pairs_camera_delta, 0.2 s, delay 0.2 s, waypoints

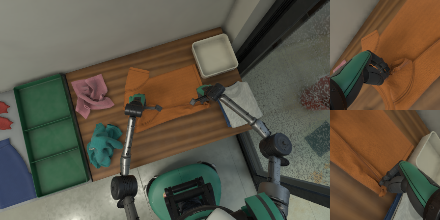R 197 -44 1156, 17 53 83, -36 -75 55, 0, tips 12 52 121, 21 45 124, 1 55 128, -13 47 122, -28 49 109. L -113 -11 1133, 2 42 91, 4 90 -42, 0, tips 17 -46 122, 23 -56 126, 5 -53 125, -12 -48 122, -28 -51 109. Base. Camera 1164, 0 -17 -99

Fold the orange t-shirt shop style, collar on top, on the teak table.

R: position x=-2 y=-11 z=+6 rotation rx=-0.1 ry=+0.2 rz=+0.3 thumb thumb_x=+9 thumb_y=+32 thumb_z=-23 index index_x=-3 index_y=-21 index_z=-13 middle middle_x=+4 middle_y=-19 middle_z=-10 ring ring_x=+0 ring_y=+0 ring_z=+0 little little_x=+0 little_y=+1 little_z=+0 | L: position x=-8 y=-20 z=+24 rotation rx=-0.2 ry=+0.0 rz=+0.0 thumb thumb_x=+5 thumb_y=-34 thumb_z=-22 index index_x=-4 index_y=+25 index_z=-13 middle middle_x=+0 middle_y=+11 middle_z=-6 ring ring_x=+0 ring_y=+0 ring_z=+0 little little_x=+0 little_y=-1 little_z=+0 | base forward=+1 left=+0 turn_left=-0.1
